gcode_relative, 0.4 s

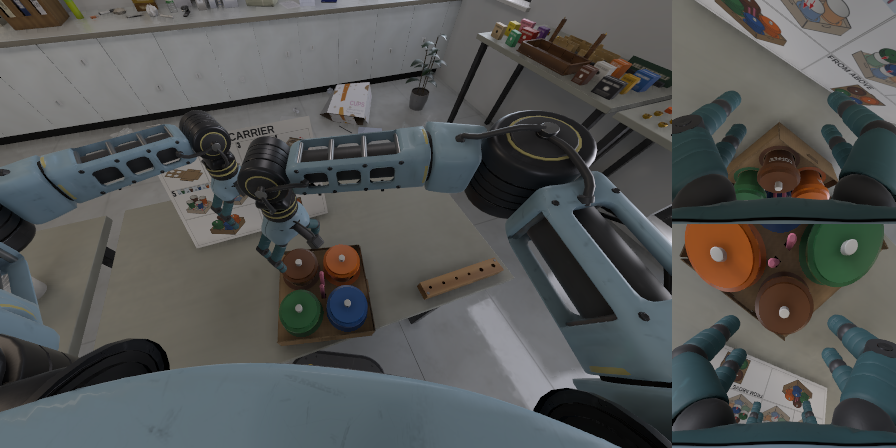R 350 124 188, 0 0 -100, -82 57 0, 80, tips 19 -48 131, 19 48 131, -19 48 131, -19 -48 131. L 464 279 152, 0 0 -100, 83 -55 0, 79, tips 19 48 131, 19 -47 131, -19 -48 131, -19 48 131. Base. Head 6 56. Camera 125 9 630, 55 5 -83, 10 -100 0

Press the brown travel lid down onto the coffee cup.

T1 G91 G1 X-0.8 Y0.5 Z30.2 A0.0 B0.0 C0.0 S79.4
T2 G91 G1 X0.0 Y0.0 Z0.0 A0.0 B0.0 C0.0 S78.8
